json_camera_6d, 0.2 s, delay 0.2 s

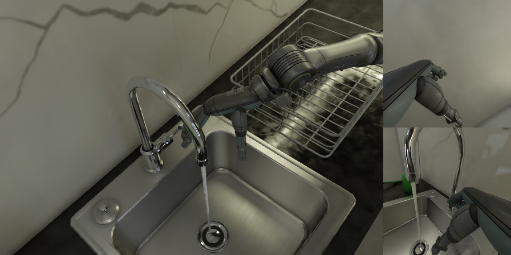R 52 48 794, -20 88 42, -97 -24 4, 114, tips 18 -13 147, 25 124 148, 6 122 150, -15 125 145, -33 123 122. L -8 650 12, -99 -11 1, 9 -73 68, 114, tips 18 13 147, 25 -124 148, 5 -124 149, -15 -125 145, -33 -123 122. Camera 1624, -8 -62 -78
{"right": {"position": [0.052, 0.048, 0.794], "rotation": [-0.137, 0.404, -0.905, -0.971, -0.236, 0.041], "gripper": 0.114, "thumb": [0.018, -0.013, 0.147], "index": [0.025, 0.124, 0.148], "middle": [0.006, 0.122, 0.150], "ring": [-0.015, 0.125, 0.145], "little": [-0.033, 0.123, 0.122]}, "left": {"position": [-0.008, 0.650, 0.012], "rotation": [0.067, -0.676, -0.734, 0.086, -0.729, 0.679], "gripper": 0.114, "thumb": [0.018, 0.013, 0.147], "index": [0.025, -0.124, 0.148], "middle": [0.005, -0.124, 0.149], "ring": [-0.015, -0.125, 0.145], "little": [-0.033, -0.123, 0.122]}}

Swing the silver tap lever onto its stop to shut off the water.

{"right": {"position": [0.016, 0.014, 0.806], "rotation": [-0.140, 0.404, -0.904, -0.970, -0.238, 0.044], "gripper": 0.114, "thumb": [0.018, -0.013, 0.147], "index": [0.025, 0.124, 0.148], "middle": [0.005, 0.126, 0.149], "ring": [-0.015, 0.125, 0.145], "little": [-0.033, 0.123, 0.122]}, "left": {"position": [-0.009, 0.650, 0.013], "rotation": [0.067, -0.676, -0.734, 0.086, -0.729, 0.679], "gripper": 0.114, "thumb": [0.018, 0.013, 0.147], "index": [0.025, -0.124, 0.148], "middle": [0.005, -0.124, 0.149], "ring": [-0.015, -0.125, 0.145], "little": [-0.033, -0.123, 0.122]}}
